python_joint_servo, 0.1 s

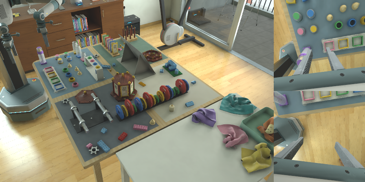R joints 78 37 -77 108 -97 98 16, 579 -170 1017, 0 0 -100, 80 -60 0, 112. L joints 93 33 -97 105 90 -84 -40, 588 135 1018, 0 0 -100, 93 -38 0, 48. Torso joints 785. Base. Camera 2379 -848 2024, -47 61 -64, 79 61 0
right.servo_j([1.368, 0.644, -1.350, 1.878, -1.697, 1.710, 0.281])
right.gripper.move(0.112)
left.servo_j([1.616, 0.570, -1.693, 1.832, 1.577, -1.464, -0.698])
left.gripper.move(0.048)
torso.move(0.785)
base.move(0.000, 0.000, 0.000)

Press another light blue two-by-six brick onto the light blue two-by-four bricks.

right.servo_j([1.368, 0.644, -1.350, 1.876, -1.697, 1.709, 0.279])
left.servo_j([1.616, 0.569, -1.693, 1.828, 1.577, -1.464, -0.700])
base.move(0.018, -0.055, 0.094)
